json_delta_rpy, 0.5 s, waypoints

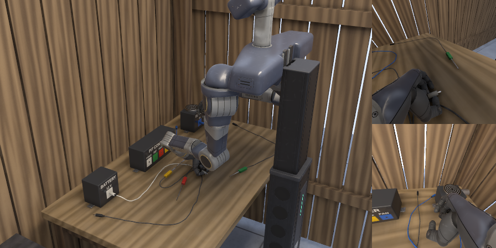R 462 -343 132, 24 41 -88, 86 -50 0, 12, tips 17 28 107, 17 66 108, 6 44 74, -10 40 66, -21 39 60. L 289 -82 -3, -46 11 -88, 22 97 0, 11, tips 18 -28 106, 17 -66 108, 6 -43 74, -10 -40 66, -22 -39 60. Base. Camera -475 1344 1048, 47 -77 -44, -86 -51 -1

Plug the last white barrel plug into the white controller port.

{"right": {"position": {"x": 0.1, "y": 0.0, "z": -0.1}, "thumb": {"thumb_x": 0.0, "thumb_y": 0.1, "thumb_z": 0.0}, "index": {"index_x": -0.3, "index_y": 0.5, "index_z": 0.0}, "middle": {"middle_x": 0.0, "middle_y": 0.2, "middle_z": -0.5}, "ring": {"ring_x": -0.1, "ring_y": 0.1, "ring_z": -0.2}, "little": {"little_x": -0.6, "little_y": 0.1, "little_z": -0.4}}, "left": {"position": {"x": 7.3, "y": -1.7, "z": -1.0}, "rotation": {"roll": 0.0, "pitch": -0.1, "yaw": 0.0}, "grip": 0.12, "thumb": {"thumb_x": -1.7, "thumb_y": 0.0, "thumb_z": 1.0}, "index": {"index_x": -0.1, "index_y": 0.2, "index_z": 0.0}, "middle": {"middle_x": 0.0, "middle_y": -1.0, "middle_z": 1.0}, "ring": {"ring_x": 0.0, "ring_y": -0.1, "ring_z": 0.1}, "little": {"little_x": 0.2, "little_y": 0.0, "little_z": 0.0}}, "base": {"forward": 0.1, "left": -0.1, "turn_left": 0.0}}
